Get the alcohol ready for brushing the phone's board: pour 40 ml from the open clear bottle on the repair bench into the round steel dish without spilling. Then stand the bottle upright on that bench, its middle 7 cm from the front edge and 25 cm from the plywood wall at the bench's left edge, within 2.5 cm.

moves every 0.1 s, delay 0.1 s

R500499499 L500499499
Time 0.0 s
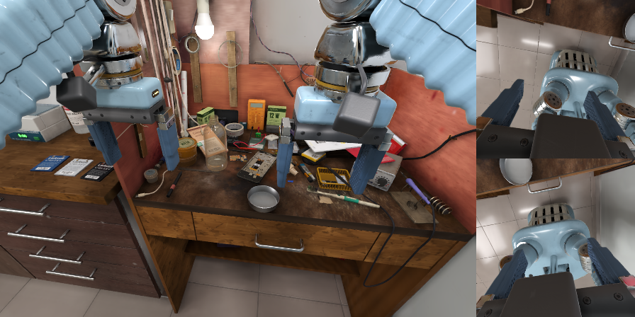C534 R529552307500600500599500487094e558535246 L460552321500600500599500487094e448535253

R499499501501500500500
R497500503502499500500
R493502508504498501500
R490504515507497501500
R485506521510496501500
R481508526513494502500
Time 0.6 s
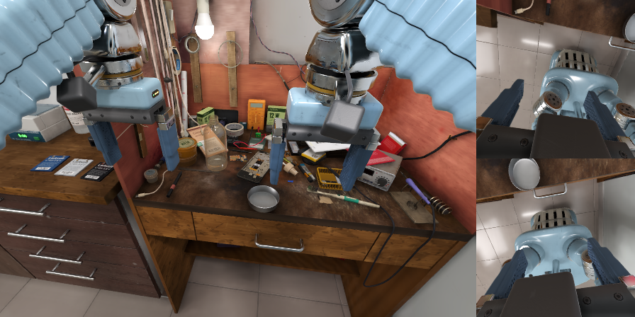C534 R525554313499600508600502490094e556535246 L460552321500600500599500487094e448535254

R479511530514493503500
R478514533516493503500
R478516534517493503500
R478516532517492503500
R479516531517492503500
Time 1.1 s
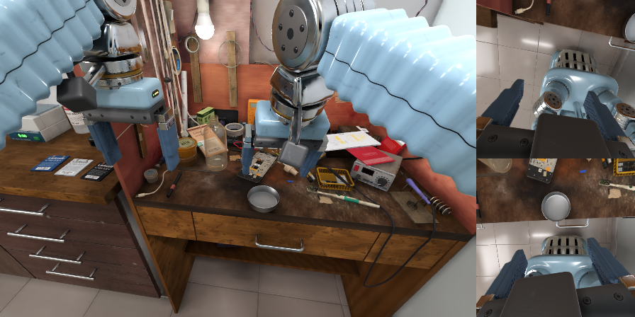C534 R514562330492594533600507504094e556535245 L460552321500600500599500487094e448535253

R480516531518492503500
R482516530518492503500
R482517529517492503500e501500498
R483516528517492503500e498500499
R484515528517492503500e497500501
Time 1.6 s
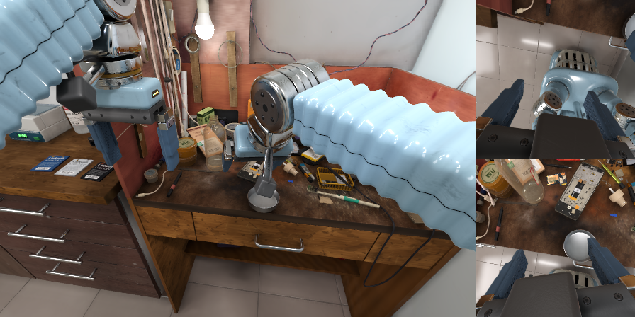C534 R503572347481579558598508521094e556535245 L460552321500600500599500487094e448535253

R485514527517493504500
R485514526517493504500
R486512525517492503500
R487510525516492503500
R488508522515493502500
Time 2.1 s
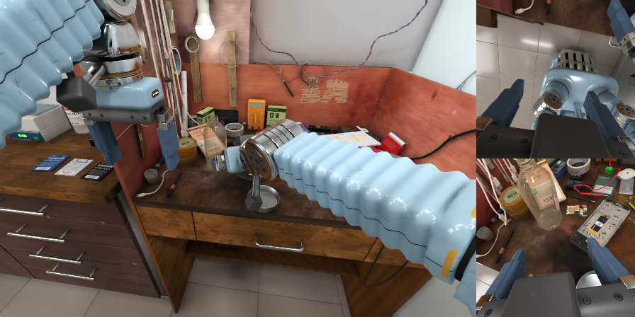C534 R495580361468557575593504536094e552535248 L460552321500600500599500487094e448535253

R490505517513494502500
R493502511509496502500
R496501507506498502500
R497499503
R499499501501499500500
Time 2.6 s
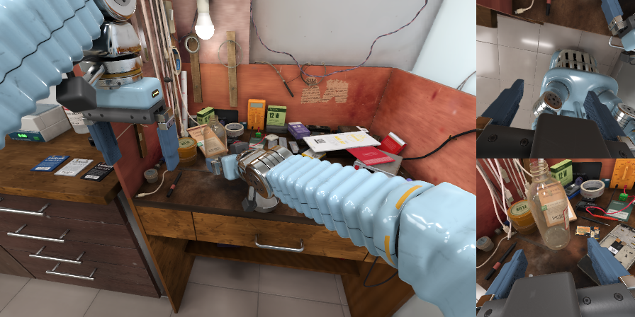C534 R491582369461543581590500543094e549535252 L460552320500600500599500487094e448535253

hold
R501498499
R500498499500500500494
R499499502
R497500506
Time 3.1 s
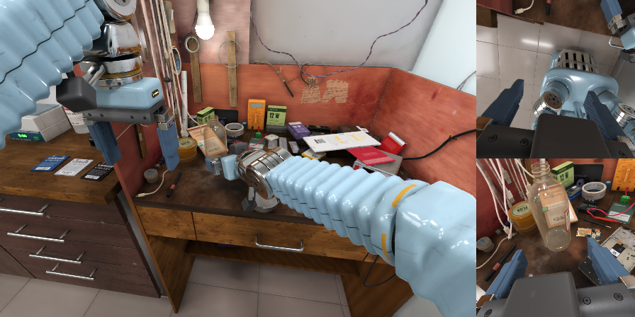C534 R491582369460543581590500544088e549535253 L460552320500600500599500487094e448535253

R494502513500500500494
R489504521
R486504527501500501496
R485503529
R487501527500500500494
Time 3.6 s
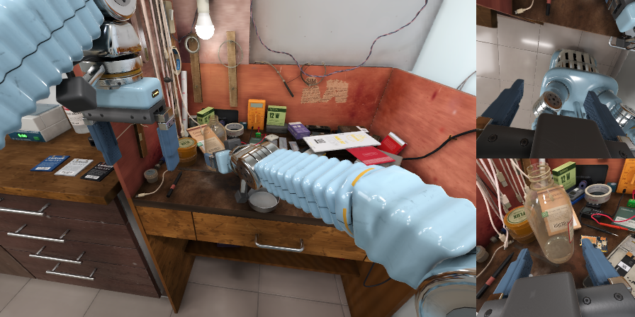C534 R486585380460542581590500544078e543538265 L460552321500600500599500487094e448535253

R489499524
R491498518500500500494
R493498513
R497498508501500500494
hold
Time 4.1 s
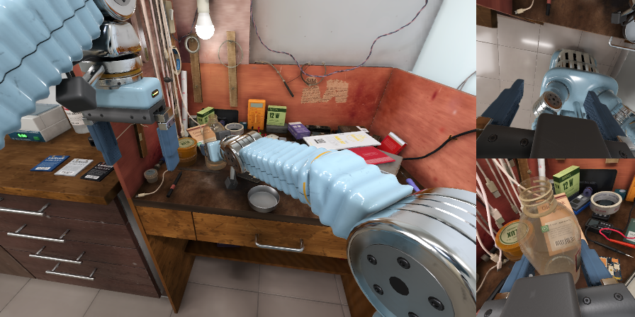C534 R480585391460543581590500544065e539542274 L460552320500600500599500487094e448535253

hold
hold
R500498499500500500494
hold
hold
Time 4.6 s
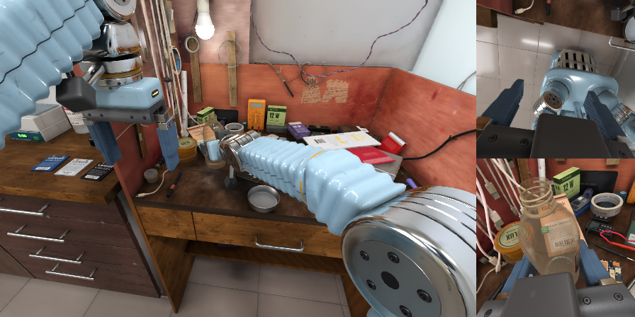C534 R480585391460542581590500544063e539542274 L460552320500600500599500487094e448535253

hold
hold
hold
hold
hold
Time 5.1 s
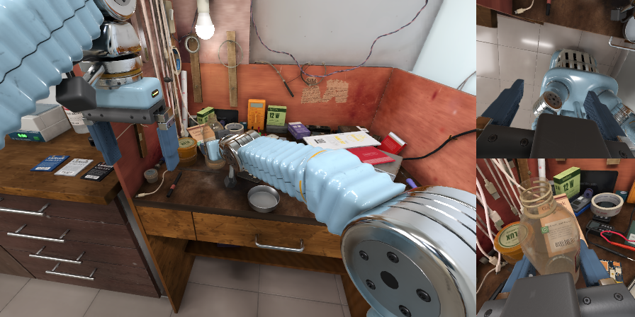C534 R480585391460542581590500544063e539542274 L460552320500600500599500487094e448535253

R501495498
R501490498
R501482496
R502474494
R503473492
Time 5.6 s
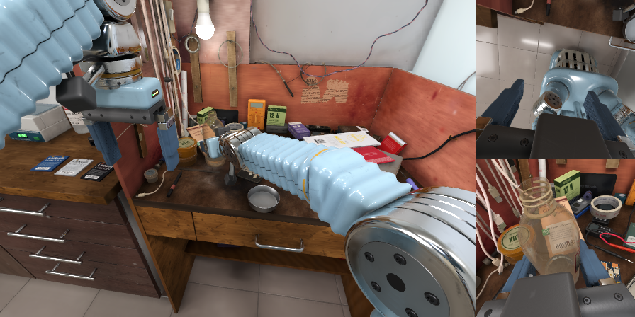C534 R480580390460542581590500544063e541541272 L460552320500600500599500487094e448535253

R503482492
R502489494
hold
hold
hold
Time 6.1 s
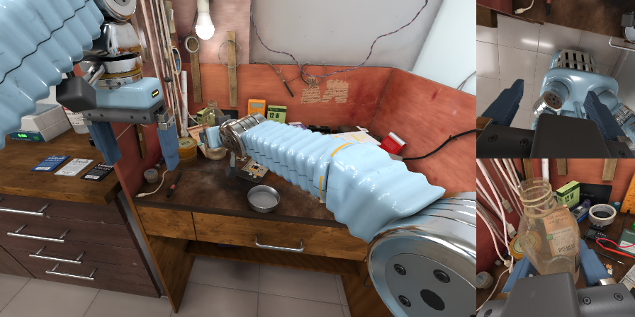C534 R481574388460542581590500544063e542540270 L460552320500600500599500487094e448535253

hold
hold
R501497498
hold
hold
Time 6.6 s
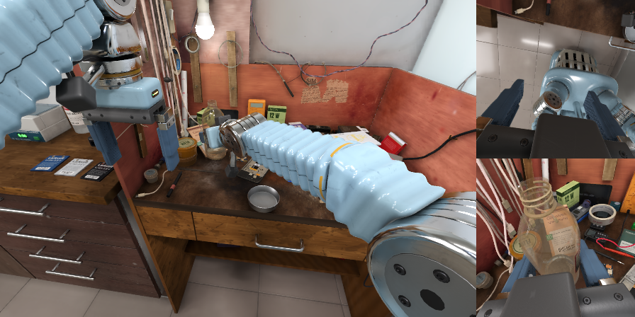C534 R481574388460542581590500544063e543540270 L460552320500600500599500487094e448535253

hold
R502496495500500501500
R504495489499500501500
R507494482497501502500
R508495476494503503500
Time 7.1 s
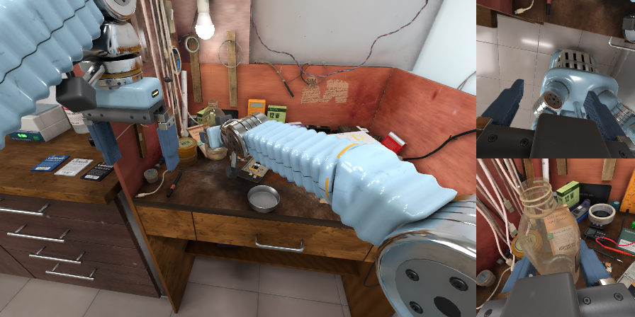C535 R483573385460543581590501544063e545538266 L460552320500600500599500487094e448535253

R509495471490504504500
R509497468486505505500
R510500468484506506500
R509501469483506506500
R509501470483505505500
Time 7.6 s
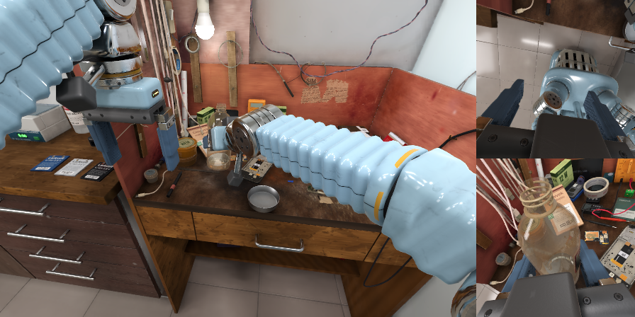C534 R487572369462557573593519533063e552536257 L460552320500600500599500487094e448535253

R508502470483505505500
R509503469483505505500
R509504469482505505500
R509504469482505504500
R509505469482505504500
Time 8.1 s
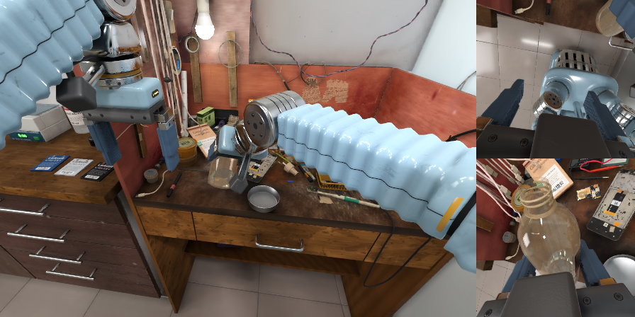C534 R492575353462574556592535516063e559535254 L460552320500600500599500487094e448535253

R509506469482505504500
R509507469482504503500
R509508470482504503500
R509509470481504503500
R509510471481503503500
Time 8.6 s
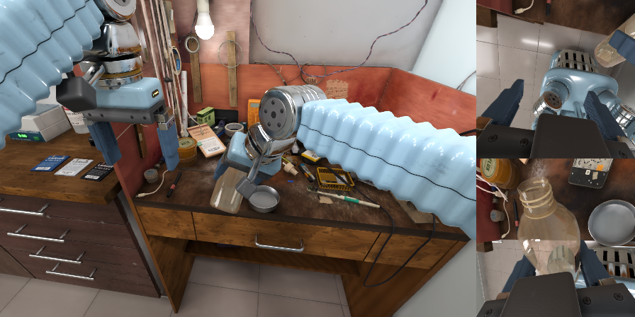C534 R497579338461586533590543495063e564536252 L460552321500600500599500487094e448535253

R508511473481502503500
R507511475482502504500
R507510478482502504500
R506510481483501504500
R504509484484500504500
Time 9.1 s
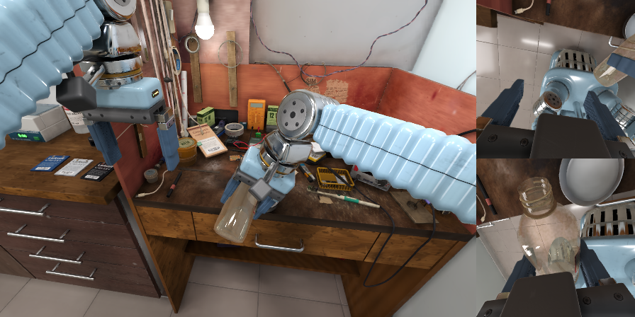C534 R501586325456590504587544476063e566536253 L460552321500600500599500487094e448535253

R503508488487500504500
R503508491488500503500
R502507493490500503500
R501505495492500503500
R501504497492500503500
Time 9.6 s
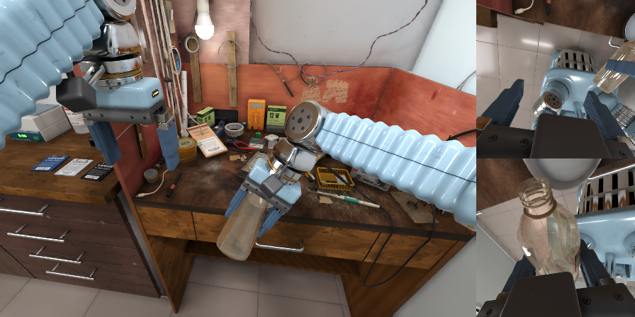C534 R502590319450585485584543467063e565536256 L460552321500600500599500487094e448535253

R500504498493500503500e491500507
R500501499494500503500
R500498499496500502500
R501498500498500501500
hold
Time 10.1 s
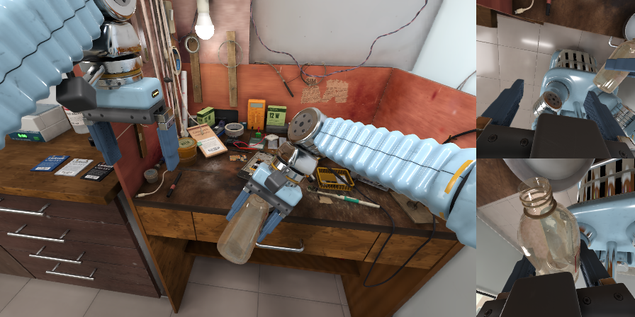C534 R503592319446581475582543462063e562537259 L460552321500600500599500487094e448535253

hold
hold
hold
hold
hold
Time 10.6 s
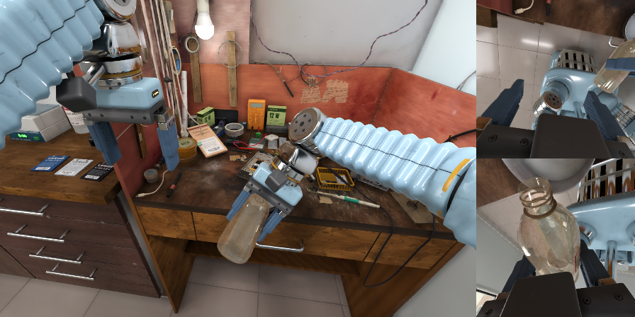C534 R503592319446581475582543462063e562537259 L460552320500600500599500487094e448535253

hold
hold
hold
hold
hold
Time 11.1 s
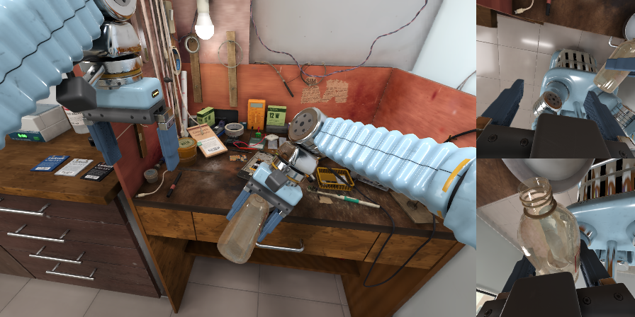C534 R503592319446581475582543462063e562537259 L460552320500600500599500487094e448535253

hold
hold
hold
hold
hold
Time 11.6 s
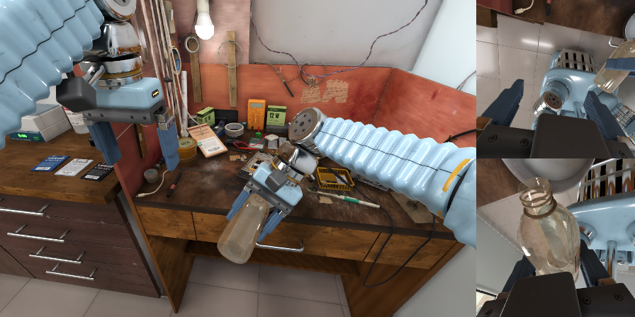C534 R503592319446581475582543462063e562537259 L460552320500600500599500487094e448535253

hold
hold
hold
hold
R500498499498500500500
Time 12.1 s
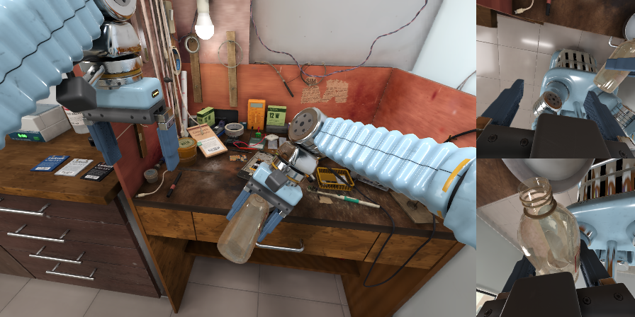C534 R503592319446581475582543462063e562537259 L460552320500600500599500487094e448535253

R500497499497500501500
R500497499496500502500
R500497499496499502500
R500497499496499501500
R500496499497500501500
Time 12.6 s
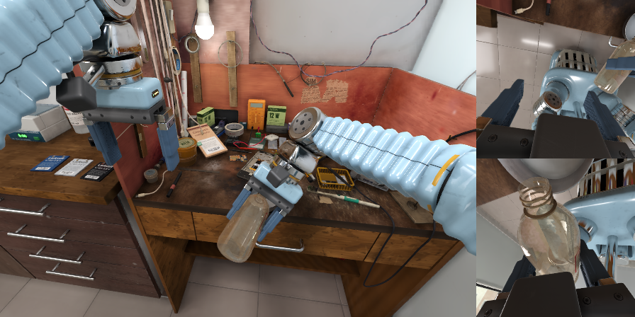C534 R503591319445578470581542460063e560537261 L460552321500600500599500487094e448535253

R500496499497500502500
R500496500497500502500
R500496500497500501500
R500496499497500501500
R500496499497500501500
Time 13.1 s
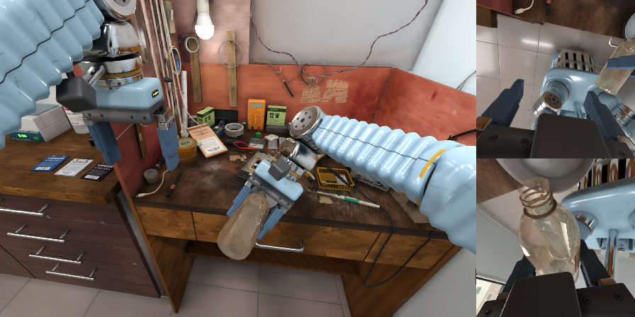C534 R503590319443574465580541457063e559537263 L460552320500600500599500487094e448535253

R500496500498500501500
R501497500498500501500
R501497500498500501500
R500496500498500501500
R500496499498500501500
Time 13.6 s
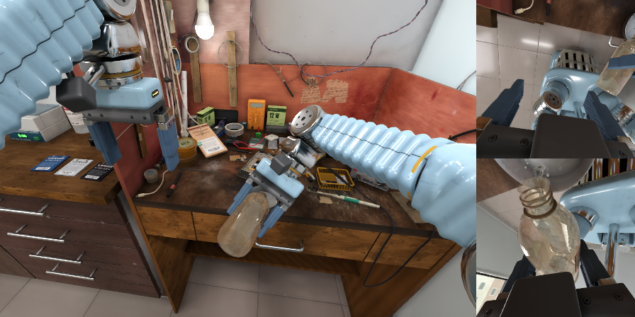C534 R503589319442572462579541455063e558538265 L460552320500600500599500487094e448535253

R501496499498500501500
R501496500497500501500
R500497500497500501500
R500497500498500502500
R501496500498500502500
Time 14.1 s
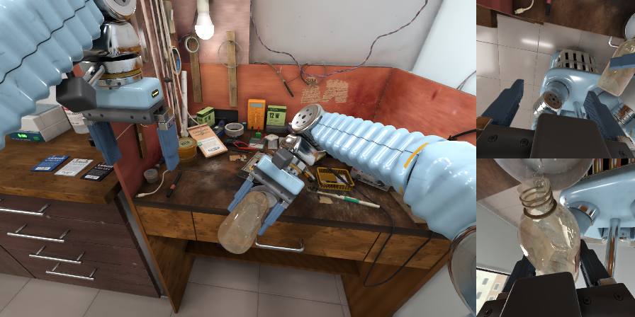C534 R503588320440569459579540453063e557538267 L460552320500600500599500487094e448535253

R501496500498500501500
R500497500498500500504
hold
R500498499499500501500
hold
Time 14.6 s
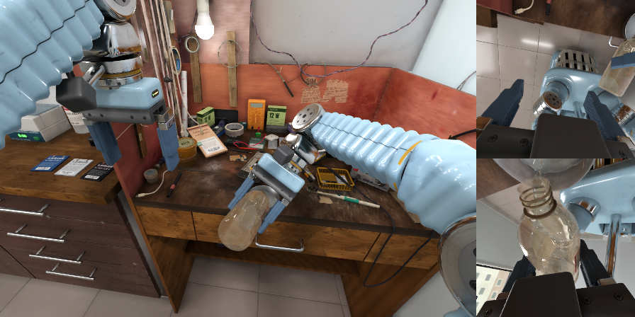C534 R503587320439567457578540452063e557539268 L460552320500600500599500487094e448535253

hold
hold
hold
hold
hold
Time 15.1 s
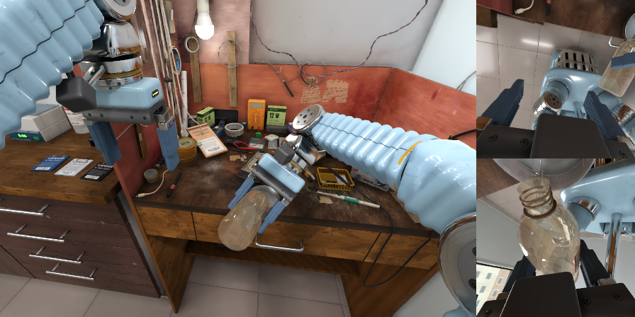C534 R503587320439566456578540452063e557539268 L460552320500600500599500487094e448535253

hold
hold
hold
hold
hold
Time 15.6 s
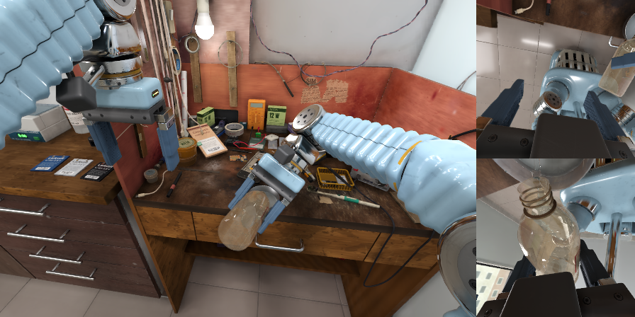C534 R503587320439566456578540452063e557539268 L460552320500600500599500487094e448535253

hold
hold
hold
R501497500499500500500
R501497500498500501500
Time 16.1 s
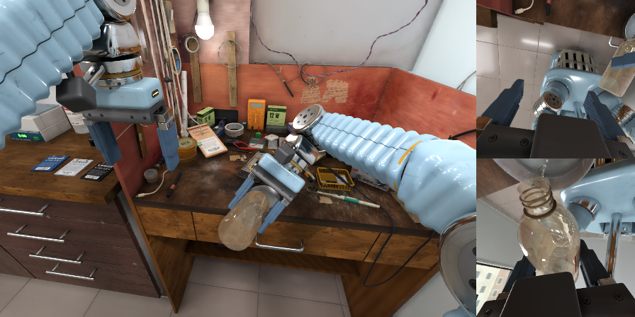C534 R503587320439566456578540452063e557539269 L460552320500600500599500487094e448535253

R500497500
R500497500499500501500
hold
R500499499500500500500
R500501498503500499500
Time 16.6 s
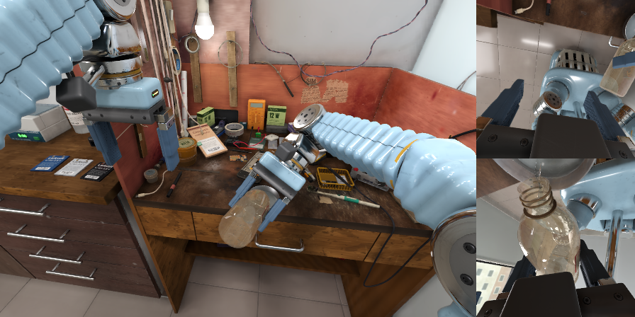C534 R503586320438564455577540451063e556539269 L460552320500600500599500487094e448535253

R500505497507499497500
R499508496511500495500
R499509496514500494500
R499509497515500493500
R500504498516500493500
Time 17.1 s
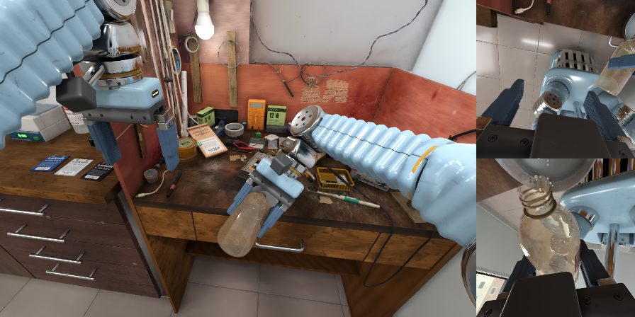C534 R503590319444575466581542458063e560537262 L460552320500600500599500487094e448535253

R500498499517500493500
R500492502517500493500
R499488505517500493500
R498486507517500493500
R497487508517500494500
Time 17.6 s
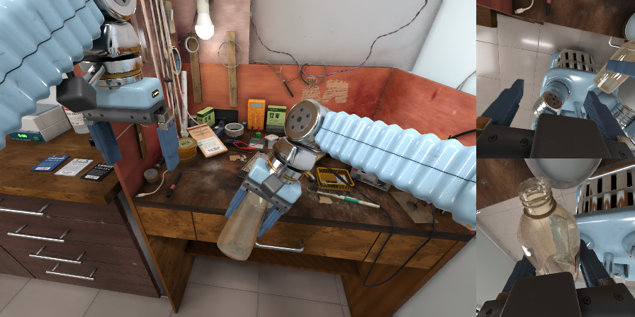C534 R502588321454589492586542472063e565536253 L460552321500600500599500487094e448535253

R497488510517499495500
R497488513517499495500
R496488514517499495500
R495489515518499495500
R495490517518499495500
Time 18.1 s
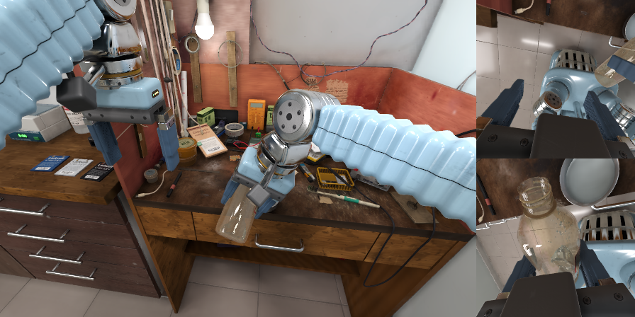C534 R500582328463591521591540486063e567536250 L460552321500600500599500487094e448535253

R495491518517498495500
R495492518517498495500
R495492518517498495500
R495493519517498495500
R495494519517497495500
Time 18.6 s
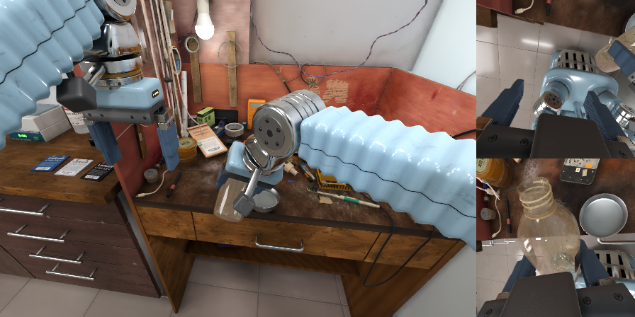C534 R498578338471583548594533501063e566536249 L460552321500600500599500487094e448535253

R495495519518497495500
R496496519517497495500e492499497
R496497519517497494500e490499497
R496497518517498494500
R496499518517498494500
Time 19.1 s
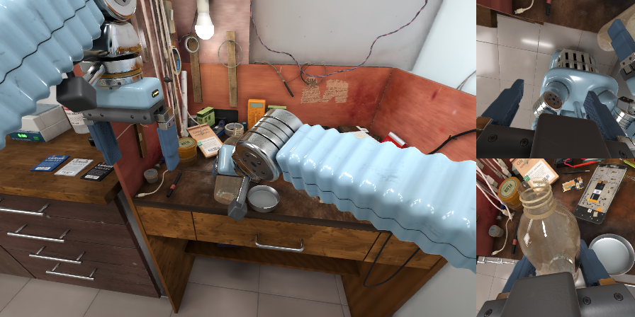C534 R495577349475567570597520516063e562535248 L460552321500600500599500487094e448535254

R496502518517497494500
R496505518516497494500
R496509517514498494500
R497512513511498495500
R499514508507498497500
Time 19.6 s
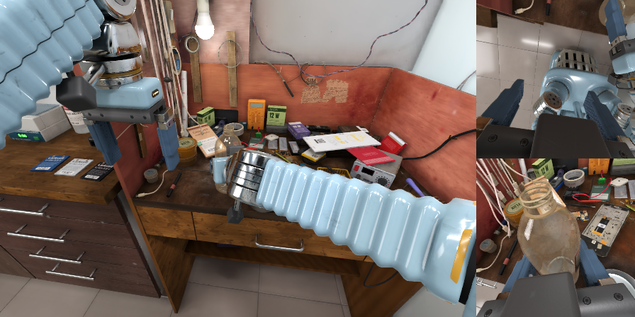C534 R492580359478547585597503524063e552535247 L460552321500600500599500487094e448535254

R500512503504499499500
R500508500
R501504499
hold
hold
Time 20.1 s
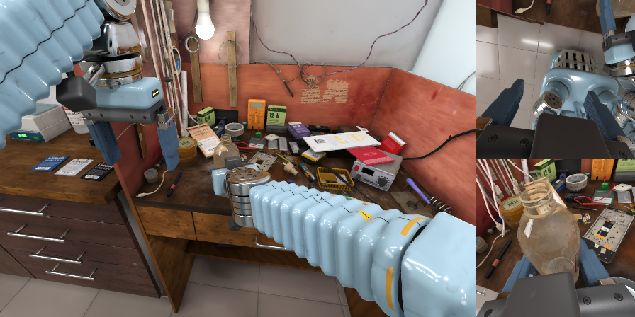C534 R492585360477543587597501525063e548535246 L460552321500600500599500487094e448535254

R501499499500500499531
hold
hold
hold
hold
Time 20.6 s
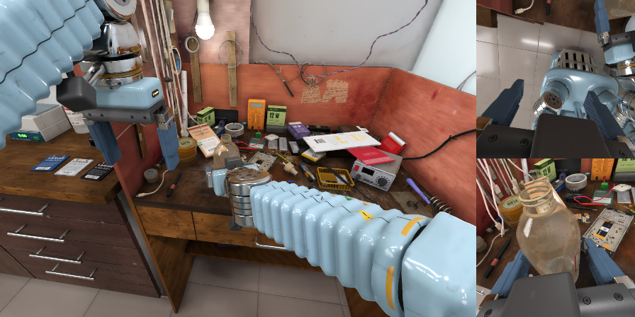C534 R492586360477543587597500525094e548535246 L460552321500600500599500487094e448535254

hold
hold
R501498495
R503497490
R505495481
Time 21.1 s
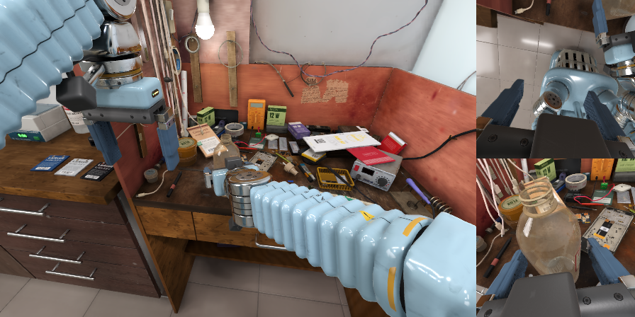C534 R492585359477543587597500525094e550535245 L460552321500600500599500487094e448535253

R507493471
R509489463
R510486459
R510485462
R509486468
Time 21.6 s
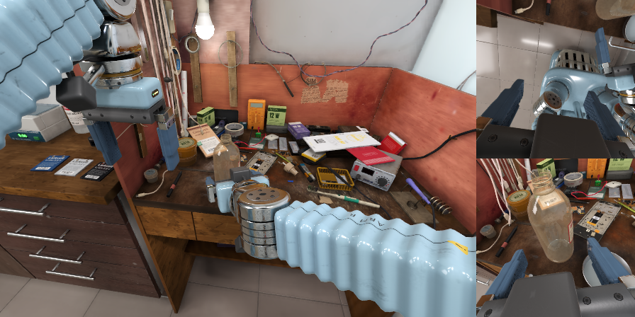C534 R496581342477543587597500526094e574537244 L460552321500600500599500487094e448535254

R506489478
R503492487
hold
R500497498
hold
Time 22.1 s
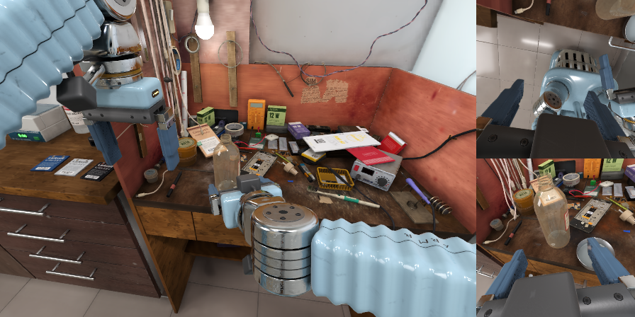C534 R499577334477543587597500526094e581539245 L460552321500600500599500487094e448535254

hold
hold
hold
hold
hold
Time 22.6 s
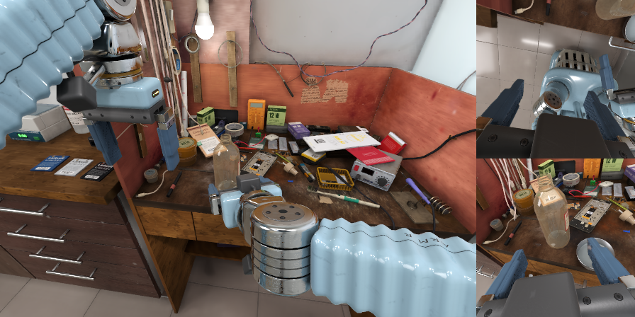C534 R499577334477543587597500525094e581539245 L460552321500600500599500487094e448535254

hold
hold
hold
hold
hold
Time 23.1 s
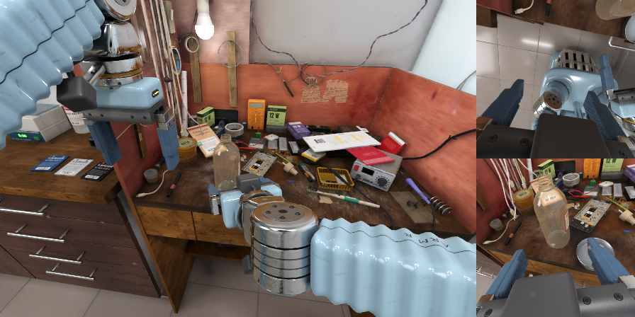C534 R499577334477543587597500525094e581539245 L460552321500600500599500487094e448535254

hold
hold
hold
hold
hold
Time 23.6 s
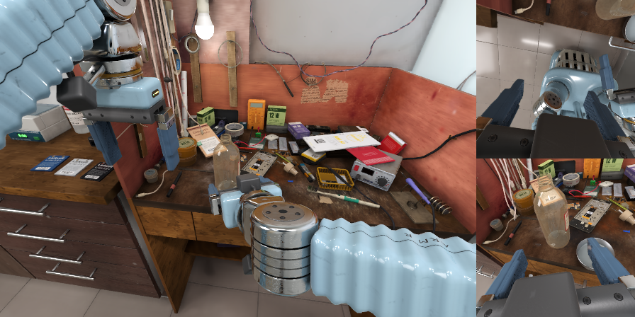C534 R499577334477543587597500525094e581539245 L460552321500600500599500487094e448535254

done
